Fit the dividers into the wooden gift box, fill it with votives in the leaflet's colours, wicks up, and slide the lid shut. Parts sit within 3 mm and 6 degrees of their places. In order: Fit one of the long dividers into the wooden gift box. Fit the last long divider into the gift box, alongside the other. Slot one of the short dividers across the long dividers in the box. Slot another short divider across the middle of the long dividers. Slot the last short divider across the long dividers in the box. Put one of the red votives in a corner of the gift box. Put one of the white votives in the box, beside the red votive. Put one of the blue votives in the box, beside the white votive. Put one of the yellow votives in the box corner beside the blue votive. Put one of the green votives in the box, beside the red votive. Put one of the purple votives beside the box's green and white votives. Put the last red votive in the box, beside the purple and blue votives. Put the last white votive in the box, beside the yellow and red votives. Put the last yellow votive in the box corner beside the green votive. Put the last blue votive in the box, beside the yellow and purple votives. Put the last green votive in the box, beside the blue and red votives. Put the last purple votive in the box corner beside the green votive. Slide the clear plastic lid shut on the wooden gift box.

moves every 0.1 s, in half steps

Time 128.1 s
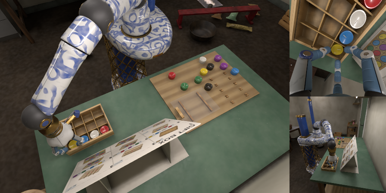C558 R425670298501600499546499411041t500470646i525514646m475514646e465574360

R518468512t500499500m498501500
R539468522
R563474534
R581480546t500500501
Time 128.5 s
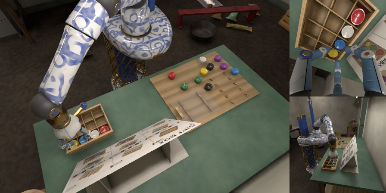C558 R435664304501600498546498411044t500470646i526515646m474515646e472562363

R591486552
R594490553
R594492553
R594494553
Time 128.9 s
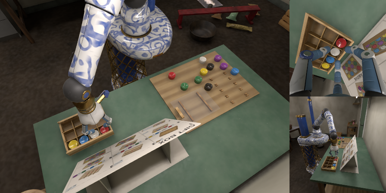C558 R454662316500600498546498411044t500470647i526515646m474515646e484547369

R593496551e557460528
R593496551
R595496550
R595498552
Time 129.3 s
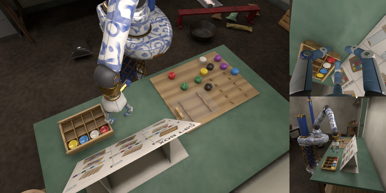C558 R474661327500600499546499411044t500470647i526515646m474515646e495538377

R593498551
R593498551
R593498551
R593500551
